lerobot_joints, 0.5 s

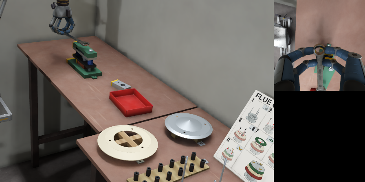R joints -28 23 97 0 60 15, 781 258 1011, 0 0 -100, 97 24 0, 21, tips 18 -18 130, 18 19 130, -18 14 130, -18 -13 130. Torso joints 359. Camera 25 -1435 1650, 54 71 -45, 83 -55 10
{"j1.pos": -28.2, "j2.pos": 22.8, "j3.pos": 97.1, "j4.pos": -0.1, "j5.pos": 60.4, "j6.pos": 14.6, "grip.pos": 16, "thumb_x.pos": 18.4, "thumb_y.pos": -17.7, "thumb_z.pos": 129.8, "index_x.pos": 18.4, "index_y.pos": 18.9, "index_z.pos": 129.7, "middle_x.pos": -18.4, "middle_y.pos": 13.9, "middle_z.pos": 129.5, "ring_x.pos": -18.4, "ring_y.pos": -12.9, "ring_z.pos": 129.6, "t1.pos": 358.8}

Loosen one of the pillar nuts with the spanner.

{"j1.pos": -28.1, "j2.pos": 23.7, "j3.pos": 98.7, "j4.pos": -0.3, "j5.pos": 57.8, "j6.pos": 14.6, "grip.pos": 5, "thumb_x.pos": 18.4, "thumb_y.pos": 0.3, "thumb_z.pos": 117.8, "index_x.pos": 18.4, "index_y.pos": -10.7, "index_z.pos": 108.6, "middle_x.pos": -18.4, "middle_y.pos": -12.0, "middle_z.pos": 111.5, "ring_x.pos": -18.4, "ring_y.pos": 13.0, "ring_z.pos": 111.6, "t1.pos": 358.9}
